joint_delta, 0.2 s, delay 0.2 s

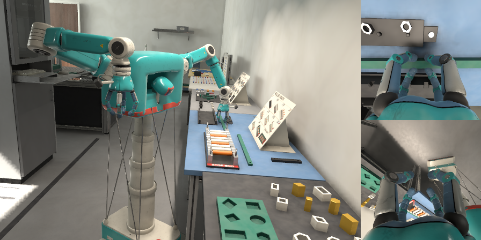R joints 66 117 -60 122 112 -86 -101, 303 -481 303, 1 -1 -100, -57 82 -1, 42, tips 0 -28 123, 28 0 123, 0 27 123, -28 0 123. L joints 4 109 -63 101 -72 29 -23, 183 641 14, 0 0 -100, 97 -24 0, 26, tips 0 19 123, 19 0 122, 0 -20 122, -20 0 122. Torso joints 481. Base. Camera 980 -1177 559, -51 81 -27, 84 55 6

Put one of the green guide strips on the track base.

R500500500500500500499501t500500500i500500500m500500500r500500500 L500510501506509501495485t500483491i476500486m500524488r525500486
